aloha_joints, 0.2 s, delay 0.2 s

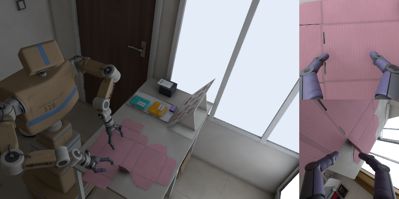R joints 86 38 -93 93 -35 -8 88, 555 -120 81, 48 55 -68, 44 52 74, 44, tips 0 -31 146, 0 30 147. L joints 107 0 -120 90 -62 -11 -85, 483 90 34, 41 3 -91, 8 -100 0, 97, tips 0 57 146, 0 -56 147. Torso joints 416. Base. Camera 1019 -741 1297, -29 69 -66, 88 47 10
[1.868, -0.007, -2.088, 1.579, -1.088, -0.184, -1.479, 0.77, 0.000, 0.057, 0.146, 0.000, -0.056, 0.147, 1.497, 0.668, -1.627, 1.617, -0.609, -0.138, 1.542, 0.35, 0.000, -0.031, 0.146, 0.000, 0.030, 0.147, 0.416, 0.000, 0.000, 0.000]

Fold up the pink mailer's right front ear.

[1.868, -0.026, -2.046, 1.832, -1.190, -0.274, -1.220, 0.79, 0.000, 0.058, 0.146, 0.000, -0.057, 0.146, 1.437, 0.893, -1.655, 2.034, -0.572, -0.334, 1.593, 0.35, 0.000, -0.031, 0.146, 0.000, 0.030, 0.147, 0.416, 0.000, 0.000, 0.000]
